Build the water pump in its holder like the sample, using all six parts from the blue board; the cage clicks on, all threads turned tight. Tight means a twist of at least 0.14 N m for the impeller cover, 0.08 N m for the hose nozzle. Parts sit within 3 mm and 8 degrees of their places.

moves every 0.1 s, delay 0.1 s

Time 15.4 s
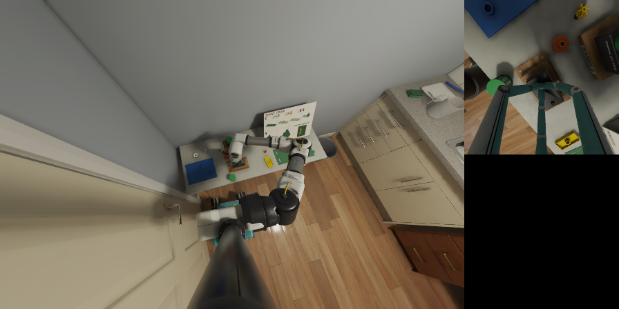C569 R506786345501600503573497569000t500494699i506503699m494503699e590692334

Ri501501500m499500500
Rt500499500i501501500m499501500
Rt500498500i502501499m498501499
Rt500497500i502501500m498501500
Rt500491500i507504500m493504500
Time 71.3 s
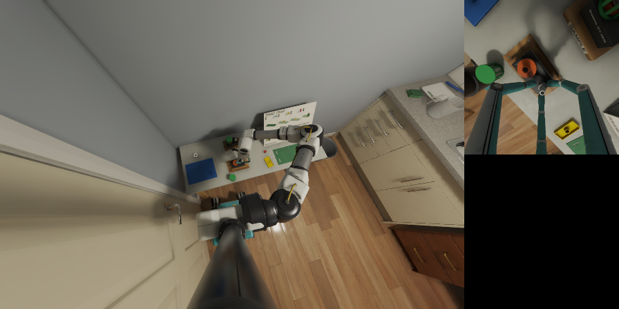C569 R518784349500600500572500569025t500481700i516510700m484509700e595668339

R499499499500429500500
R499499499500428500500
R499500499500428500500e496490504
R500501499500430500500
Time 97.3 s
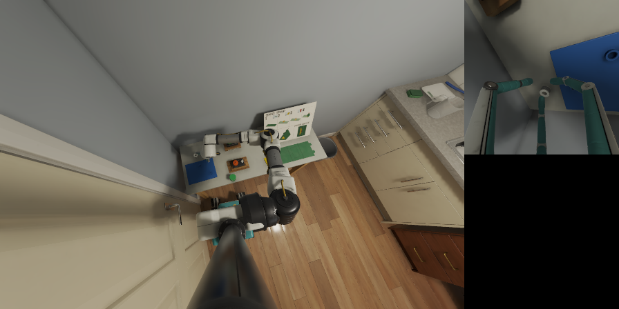C569 R442783363471591529450511414044t500471699i525514700m476514699e547690347

R459520506503480493500e453502494
R474518504501485494500
R486513502500490495500
R493507501
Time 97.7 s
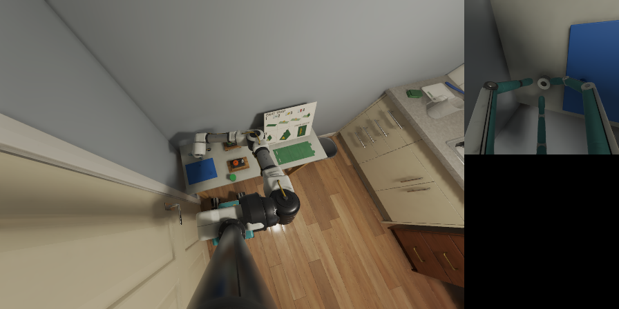C569 R428790365472593525473517405044t500471699i525514700m476514699e532691345

hold
hold
hold
hold
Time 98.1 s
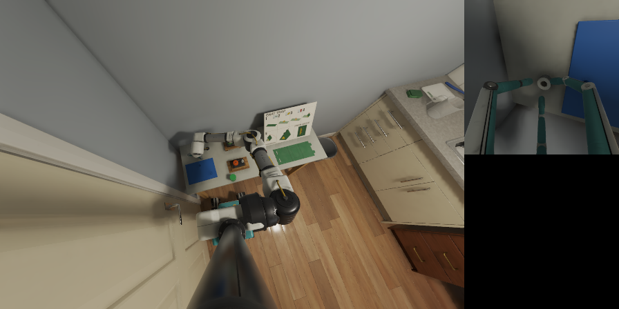C569 R426792366473593523477517404044t500471699i525514700m476514699e529691345

hold
R500504498501500500500
R500509498
R500512498
R499512498
R499510499
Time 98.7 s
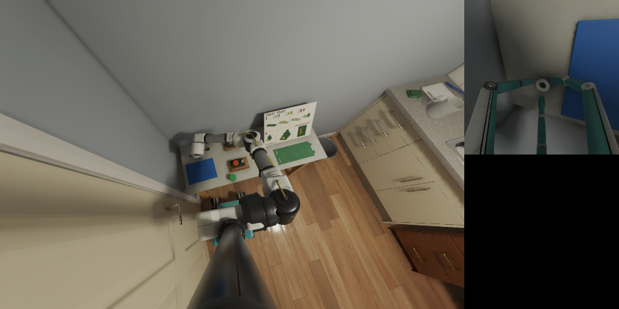C569 R426794366473593524477518404044t500471699i525514700m476514699e528693344

R499508499
hold
hold
hold
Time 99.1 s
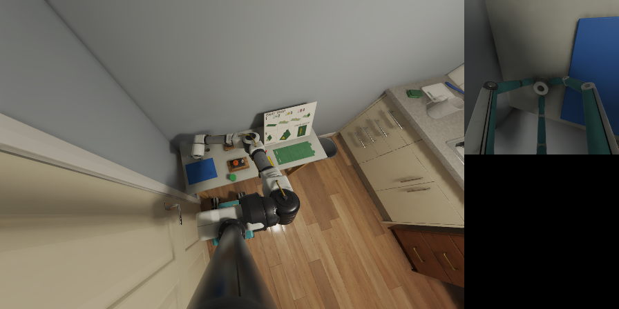C569 R426797366473593524477518404044t500471699i524514700m476514699e528694343

Ri500501500
Ri501501500
Rt500505500i495498500m505497500
Rt500510500i490495500m509495500
Rt500511500i491495500m509495500
Rt500503500i496497499m504497499
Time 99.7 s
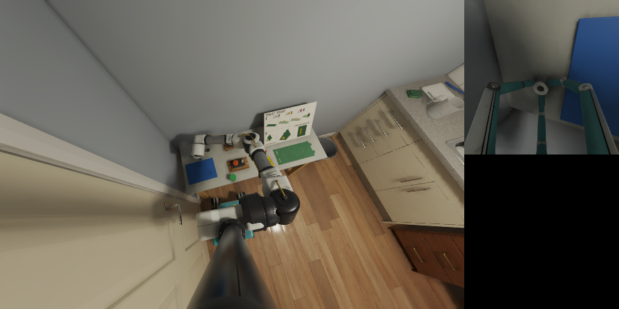C569 R426798366473593524477518404031t500478699i518511700m481511700e527694343

Rt500505497i492494496m509495496
Rt500509496i487492494m514492494
R500495499m512493496
R501486499i489493496
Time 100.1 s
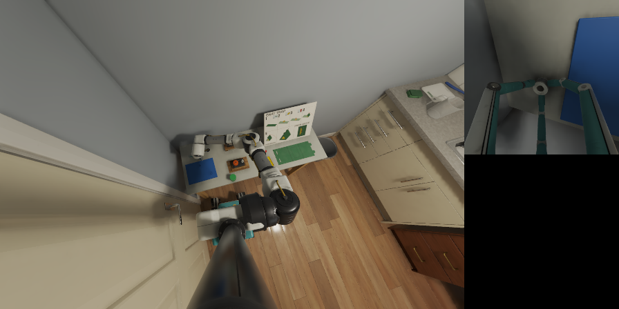C569 R426798366473593524477518404029t500478698i517510699m483510699e528694343

R508475497501501501500
R520466493501503502500
R536463489501505503500
R550465486501506503500e556478514
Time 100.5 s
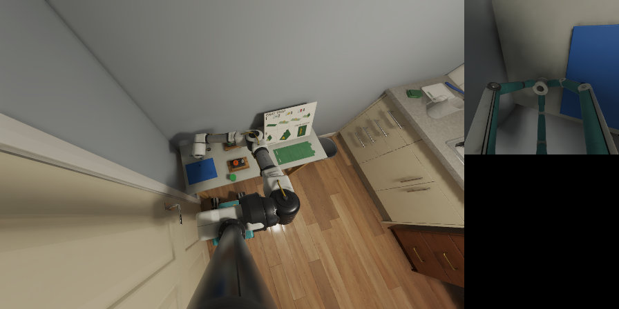C569 R430790365472593525475519405029t500478698i517510699m483510699e532691345

R559469484501506502500
R563474482501507502500
R565478481501507501500
R565481480501507499500
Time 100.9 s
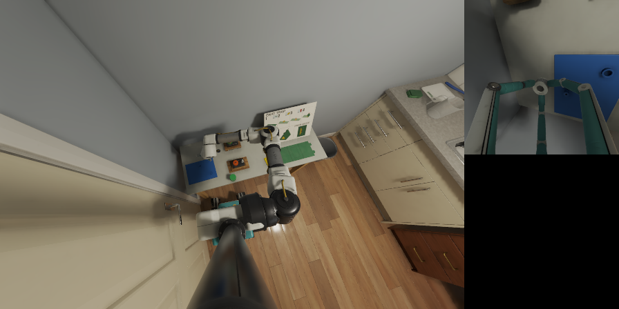C569 R448781360471591529468519407029t500478698i517510699m483510699e550685349

R566483481501507498500e557486495
R566485481500507497500e555486492
R567487481499507497500e555485489
R567489481499508496500e555486486
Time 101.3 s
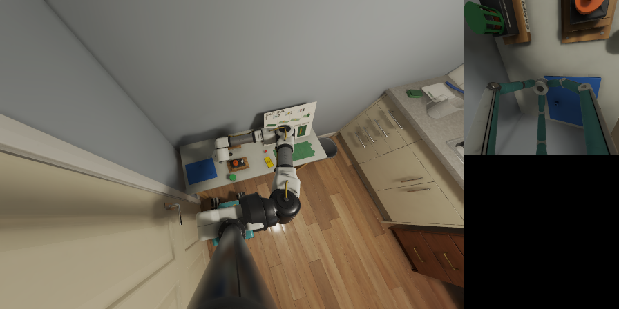C569 R469775355475591532461520410029t500478698i517510699m483510699e569682347

R567491481499508496500m511492496e554487483
R565493481499508496500e554488480
R561495482499507497500e552489477
R554498485498507498500e548490476
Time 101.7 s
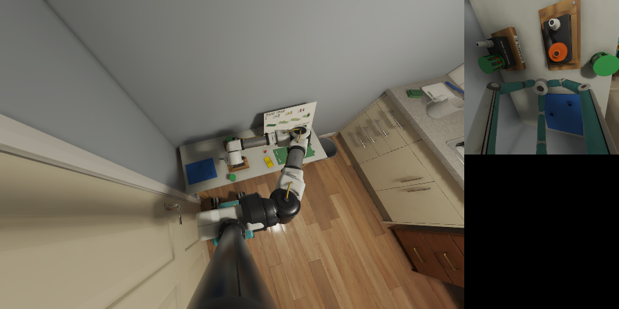C569 R491773349480593532454521414029t500478698i517510699m482510699e586678343

R543501488498507499500e539493478
R530504491498507501500e530495482
R518504494e521499486
R508503496499503501500e512499492
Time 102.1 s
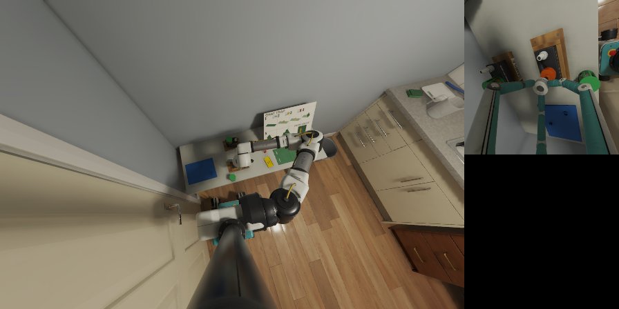C569 R504774346483593532448519417029t500478698i517510699m482510699e598675336

Re506501495
hold
hold
hold
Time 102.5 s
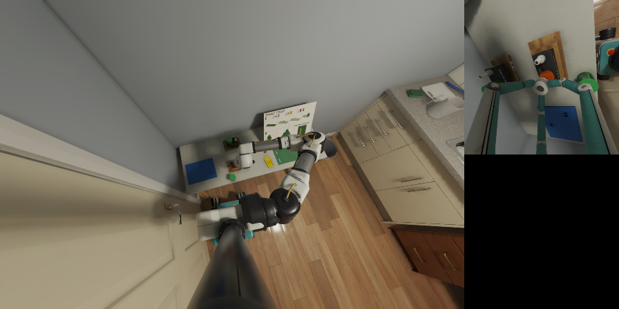C569 R506774345483593532446518418029t500478698i517510699m482510699e600675334

R499502499497500497500
R498505500495500496500i490492497
R497507500495500496500
R497508499
R498508499
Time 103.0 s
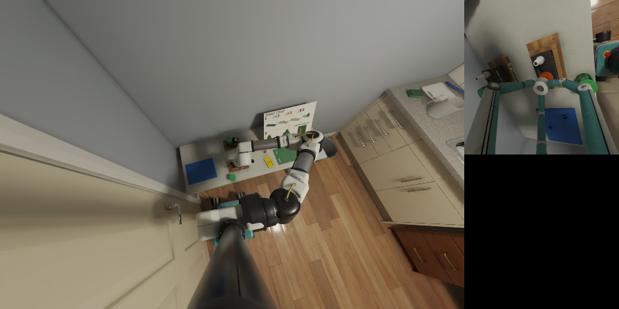C569 R506776345486595528447517417029t500478698i517510699m482510699e598676336

R499508498
R499507499
R499505499
hold
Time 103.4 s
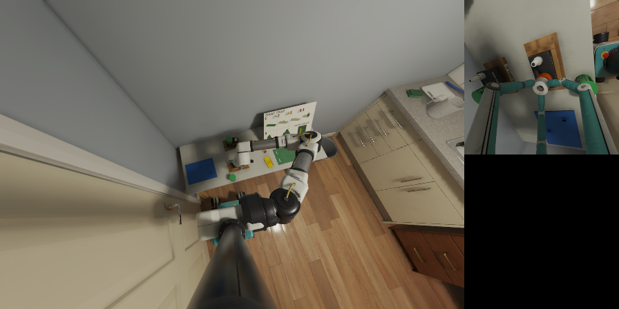C569 R506779345487595527447516417029t500478698i517510699m482510699e597677336

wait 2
Rt500507498i492494497m508494497
Rt500502499i497498499m503498499
Rt500499500i501500500m499500500
Rt500499500i501501500m499501500
Rt500498500i502501500m499501500
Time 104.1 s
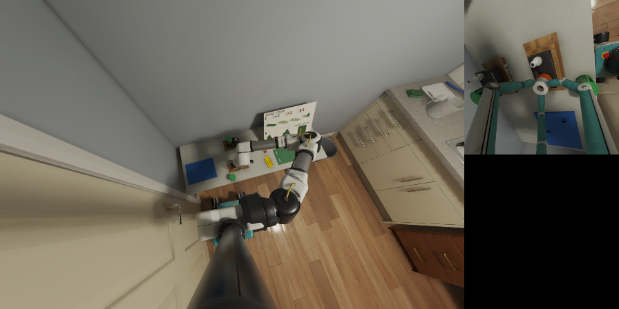C569 R506780345487595527447516417031t500477698i518510699m481510699e597678336

Rt500498500i502501500m498501500
Rt500495500i506503500m494503500
Rt500489501i511506500m489506500
Ri510506500m490506500
